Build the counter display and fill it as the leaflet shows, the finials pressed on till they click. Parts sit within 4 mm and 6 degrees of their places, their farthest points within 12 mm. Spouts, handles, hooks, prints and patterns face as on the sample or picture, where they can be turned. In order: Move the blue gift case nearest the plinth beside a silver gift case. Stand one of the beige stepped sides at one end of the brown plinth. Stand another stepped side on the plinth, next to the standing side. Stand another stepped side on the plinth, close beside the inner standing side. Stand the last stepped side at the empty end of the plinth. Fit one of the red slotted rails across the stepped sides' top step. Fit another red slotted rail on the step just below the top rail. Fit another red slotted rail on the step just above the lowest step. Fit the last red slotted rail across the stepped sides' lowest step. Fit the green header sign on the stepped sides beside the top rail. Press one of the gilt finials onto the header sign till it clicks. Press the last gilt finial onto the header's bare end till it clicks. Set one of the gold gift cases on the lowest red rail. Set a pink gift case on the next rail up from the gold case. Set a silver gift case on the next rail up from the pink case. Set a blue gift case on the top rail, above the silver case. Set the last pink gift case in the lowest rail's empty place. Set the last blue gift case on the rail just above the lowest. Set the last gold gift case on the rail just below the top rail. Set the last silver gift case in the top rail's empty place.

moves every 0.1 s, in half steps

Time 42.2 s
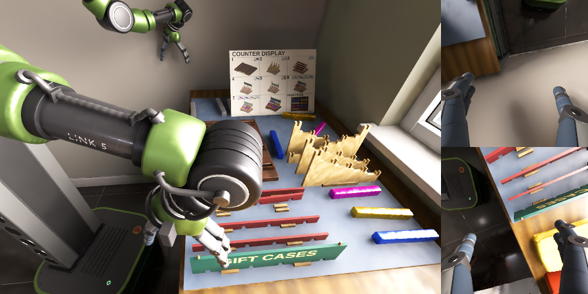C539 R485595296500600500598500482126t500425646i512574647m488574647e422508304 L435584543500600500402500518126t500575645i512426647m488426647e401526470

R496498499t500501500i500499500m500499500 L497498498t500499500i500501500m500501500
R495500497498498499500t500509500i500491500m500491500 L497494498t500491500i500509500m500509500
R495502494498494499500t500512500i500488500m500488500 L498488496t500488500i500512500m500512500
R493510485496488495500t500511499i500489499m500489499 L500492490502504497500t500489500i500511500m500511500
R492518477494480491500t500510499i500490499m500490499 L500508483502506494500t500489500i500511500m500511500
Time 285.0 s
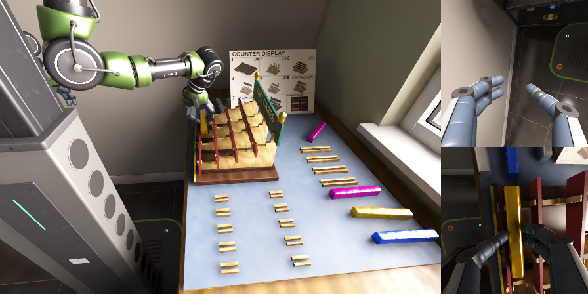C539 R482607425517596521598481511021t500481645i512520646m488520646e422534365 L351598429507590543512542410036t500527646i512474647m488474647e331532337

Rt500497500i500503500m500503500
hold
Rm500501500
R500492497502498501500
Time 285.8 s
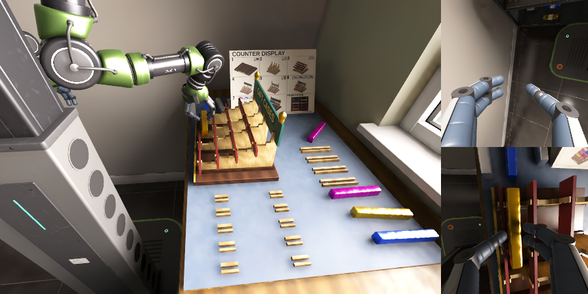C539 R483602424517596523597480514026t500479645i512522646m488521646e421534365 L351598429507590543512542410036t500527646i512474647m488474647e331532337

R548466488501476481500m500501500
R563472488503470475500
R570474488504466471500t500497500i500503500m500503500
R571472487504462471500t500496500i500504500m500504500
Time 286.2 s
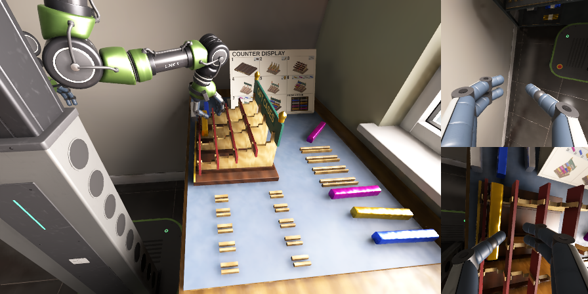C539 R491598423524593527591469527028t500477645i512522646m488522646e421534367 L351598429507590543512542410036t500527646i512474647m488474647e331532337

R568466487502460470500i500504500m500504500
R565460488501458471500
R558454487499458474500
R555450485496458475500
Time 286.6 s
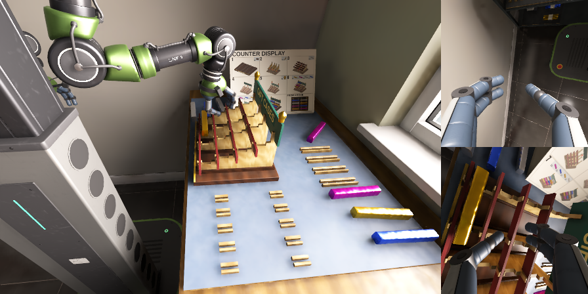C539 R503591421532588536574453548035t500473645i512526646m488526647e421535370 L351598429507590543512542410036t500527646i512474647m488474647e331532337

R552446485496458475500
R549444486495456477500
R548440488495456477500
R546438486493456478500
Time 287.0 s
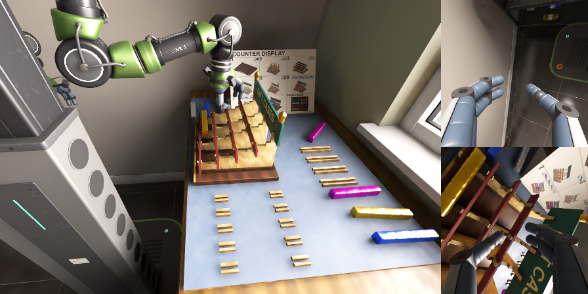C539 R510583419533585541556447563036t500473645i512526646m488526647e423536373 L351598429507590543512542410036t500527646i512474647m488474647e331532337

R546438486492456480500
R548440488492456480500
R551440487491454481500
R554442489490454483500
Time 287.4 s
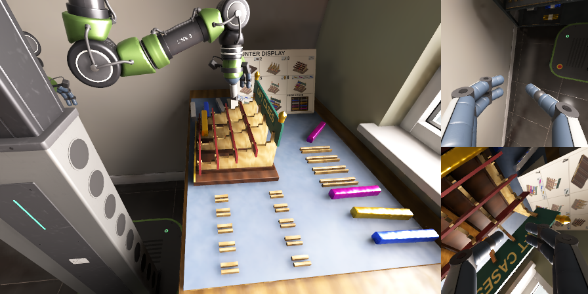C539 R519572417531583547529445578036t500473645i512526646m488526647e428537376 L351598429507590543512542410036t500527646i512474647m488474647e331532337

R559444490489454485500
R562448492488454486500
R567454496486454488500
R574460499487454491500
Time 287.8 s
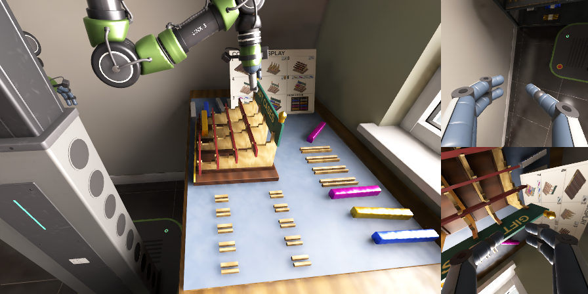C539 R528565416526583549507448585036t500473645i512526646m488526647e438539380 L351598429507590543512542410036t500527646i512474647m488474647e331532337

R584468503485454494500
R592476509482454497500
R598486514480454498500
R603494517476456500500
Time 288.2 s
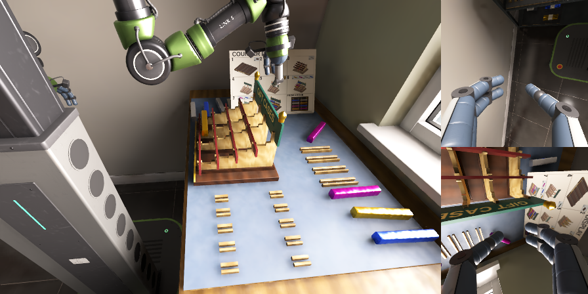C539 R544560418514588545480458588036t500473645i512526646m488526647e455539386 L351598429507590543512542410036t500527646i512474647m488474647e331532337

R607502522474458501500
R610508524474458501500
R614512527473460500500
R617518529473460500500
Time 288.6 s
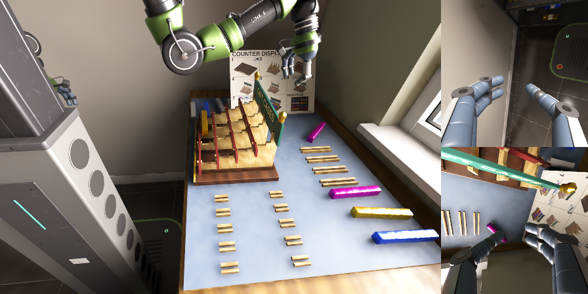C539 R560562422504593536462469587036t500473645i512526646m488526647e474535392 L351598429507590543512542410036t500527646i512474647m488474647e331532337

R617522532471460499500
R620526534470460498500
R623528534471460496500
R622528535472462495500
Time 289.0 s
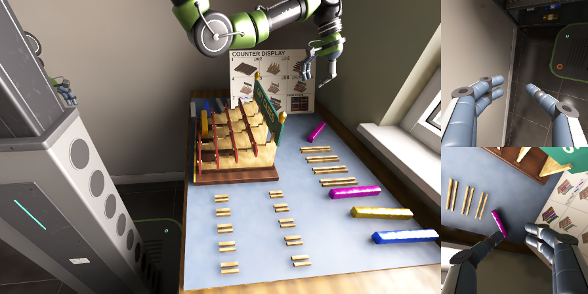C539 R582567428497598518440484579036t500473645i512526646m488526647e491526400 L351598429507590543512542410036t500527646i512474647m488474647e331532337

R618530535473462493500
R603528531476468493500
R587524525480472493500
R563516518485480494500
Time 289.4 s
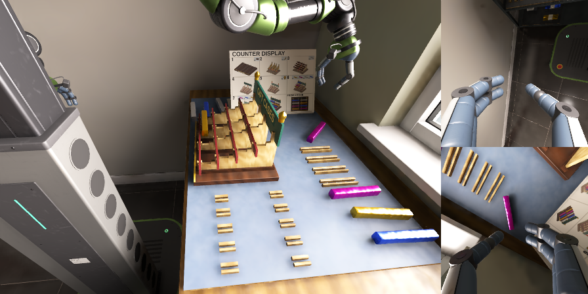C539 R599572433498600504426496568036t500473645i512526646m488526647e506514408 L351598429507590543512542410036t500527646i512474647m488474647e331532337

R543510511491486496500
R523506506495492497500
hold
hold
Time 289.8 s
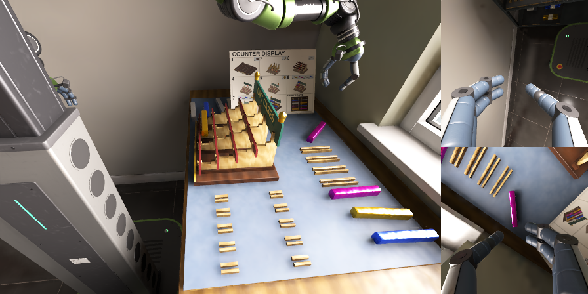C539 R603573434499600500423499564036t500473645i512526646m488526647e511508411 L351598429506590543512542410036t500527646i512474647m488474647e331532336

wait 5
R498496496
hold
hold
hold
R497498498
R497504498 L498504499
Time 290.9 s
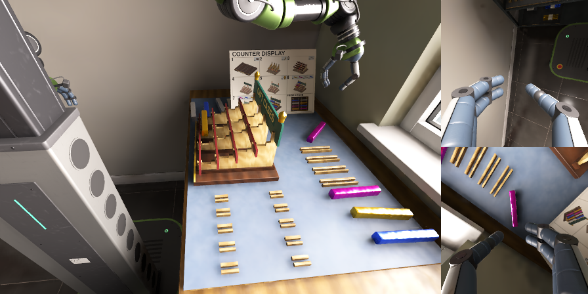C539 R603573434499600501423499564036t500473645i512526646m488526647e511508411 L351598429506590543512542410036t500527646i512474647m488474647e331532337

R497514498e500516500 L498516499e500516500
R497528498e500532500 L498530499e500532500
R497544498e500546500 L497548498e500548500
R498558499e502552501 L498560499e499554502
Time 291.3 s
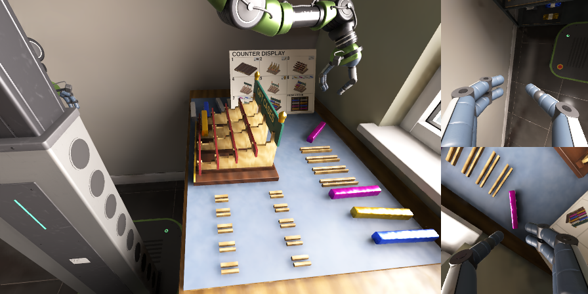C539 R603578434499600501423499564036t500473645i512526646m488526647e511512411 L351603429507590543512542410036t500527646i512474647m488474647e331536337

R498564499e502554501 L498566499e499556502
R498562499e502554501 L498564499e499556502
R498556499e502554501 L497558498e500556500
R500554497e502554501 L497556498e500556500
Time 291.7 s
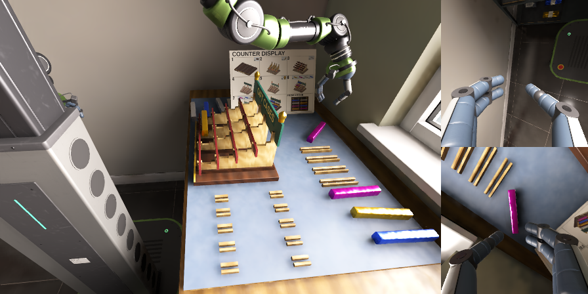C539 R603589434499600501423499564036t500473645i512526646m488526647e511521411 L351614429506590543512542410036t500527646i512474647m488474647e331545337

R500552497e500556500 L498554496e498556499
R498554496e500556500 L500556497e497558500
R497554498e500556500 L500556497e499558502
R497554498e500556500 L498556499e499556502
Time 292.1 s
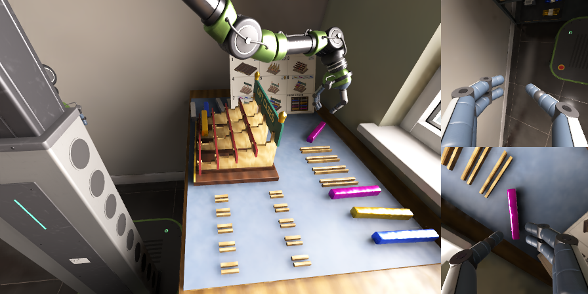C539 R603597434499600501423499564036t500473645i512526646m488526647e511530411 L351622429506590543512542410036t500527646i512474647m488474647e331555337

R498552499e500554500 L498554499e499556502
R498554499e502554501 L498556499e499556502
R498552499e500556500 L498554499e500556500
R498546499e500558500 L498548499e500556500
